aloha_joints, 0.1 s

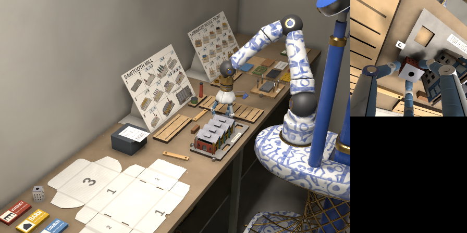R joints 56 34 69 127 -42 47 -50, 413 11 29, 0 3 -100, 1 100 3, 47, tips 0 -28 146, 29 17 146, -29 17 146. Torso joints 515. Base. Camera -354 1691 1180, 45 -72 -53, -85 -52 -1
[0.985, 0.590, 1.196, 2.213, -0.733, 0.828, -0.872, 0.33, 0.000, -0.028, 0.146, 0.029, 0.017, 0.146, -0.029, 0.017, 0.146, 0.515, 0.000, 0.000, 0.000]

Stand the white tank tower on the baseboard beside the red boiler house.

[0.985, 0.590, 1.197, 2.213, -0.733, 0.828, -0.872, 0.42, 0.000, -0.036, 0.146, 0.033, 0.019, 0.146, -0.033, 0.019, 0.146, 0.515, 0.000, 0.000, 0.000]
